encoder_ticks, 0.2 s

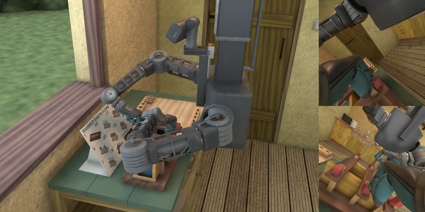R joints 98 30 -113 85 143 -98 -121, 415 -128 211, -24 4 -97, -95 19 24, 0, tips 21 44 80, 18 46 124, 6 43 75, -10 40 67. L joints 82 31 -97 128 103 -37 -32, 235 -92 211, -11 -23 -97, 43 86 -26, 0, tips 21 -44 80, 16 -54 126, 6 -43 75, -10 -40 66. Torso joints 397. Base. Camera 145 1328 1104, 10 -88 -46, -99 -11 0
3162,2392,762,3018,3679,933,674,0,21,44,80,18,46,124,6,43,75,-10,40,67,2984,2399,943,3499,3217,1622,1682,0,21,-44,80,16,-54,126,6,-43,75,-10,-40,66,397,0,0,2048

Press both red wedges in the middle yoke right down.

3140,2397,756,3031,3661,956,669,0,21,44,80,17,53,126,6,43,75,-10,40,66,2968,2399,916,3499,3185,1633,1685,0,21,-44,80,17,-47,124,6,-43,74,-10,-40,66,396,0,0,2048
